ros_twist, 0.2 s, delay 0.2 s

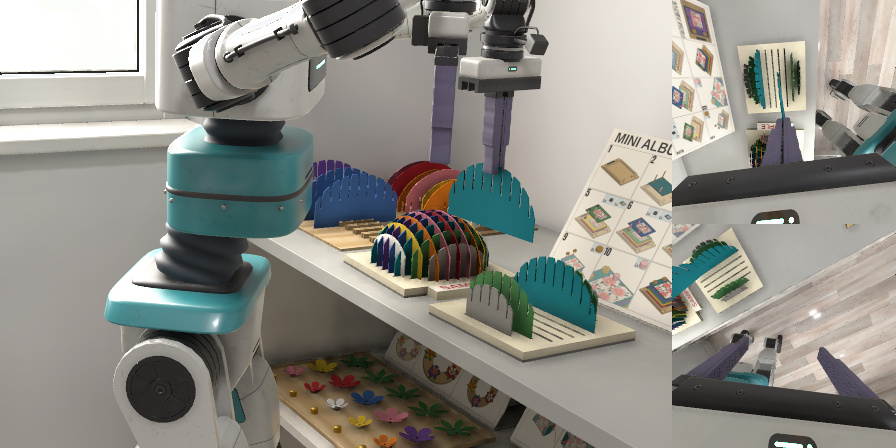R 329 -200 325, 0 0 -100, 0 -100 0, 128. L 411 108 242, 0 0 -100, -75 -66 -1, 1. Base. Camera 334 -1607 573, -9 96 -25, 99 11 4

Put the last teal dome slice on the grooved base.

right_twist: {linear: {x: 0.000, y: 0.000, z: 0.000}, angular: {x: 0.00, y: 0.00, z: 0.00}}
right_gripper: {position: 0.128}
left_twist: {linear: {x: 0.058, y: -0.117, z: -0.036}, angular: {x: 0.01, y: -0.03, z: -0.07}}
left_gripper: {position: 0.000}
cmd_vel: {linear: {x: 0.000, y: 0.000}, angular: {z: 0.00}}
